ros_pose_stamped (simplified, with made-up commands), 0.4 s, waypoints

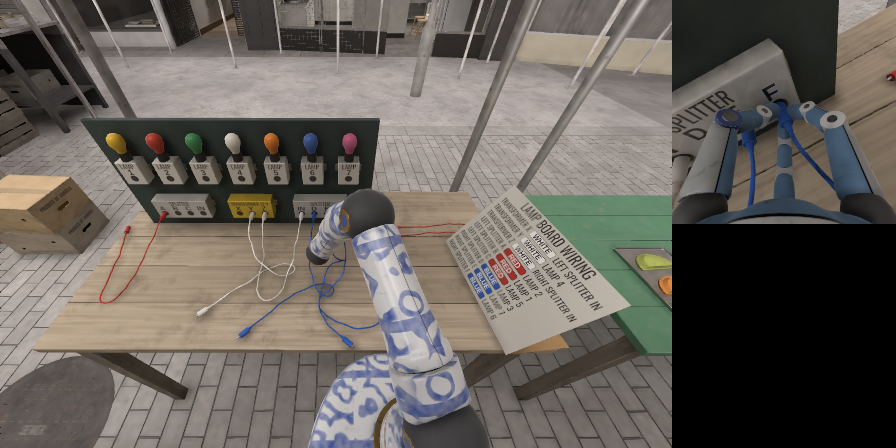R 711 139 101, 91 -25 -32, -41 -56 -72, 10, tips 0 -14 145, 10 7 146, -10 7 146. Base. Head 0 46. Camera 18 151 774, 70 0 -72, 0 -100 0
pose: {position: {x: 0.7108, y: 0.1393, z: 0.1013}, orientation: {x: -0.685, y: 0.438, z: -0.556, w: 0.173}}
gripper: {position: 0.0098}
thumb: {thumb_x: 0.0000, thumb_y: -0.0137, thumb_z: 0.1450}
index: {index_x: 0.0103, index_y: 0.0068, index_z: 0.1457}
middle: {middle_x: -0.0104, middle_y: 0.0070, middle_z: 0.1459}
base: {forward: 0.0000, left: 0.0000, turn_left: 0.000}
head: {pan: 0.001, tilt: 0.799}

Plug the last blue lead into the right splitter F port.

pose: {position: {x: 0.7137, y: 0.1382, z: 0.1001}, orientation: {x: -0.687, y: 0.439, z: -0.553, w: 0.171}}
gripper: {position: 0.0229}
thumb: {thumb_x: 0.0000, thumb_y: 0.0115, thumb_z: 0.1295}
index: {index_x: -0.0204, index_y: -0.0121, index_z: 0.1198}
middle: {middle_x: 0.0206, middle_y: -0.0117, middle_z: 0.1187}
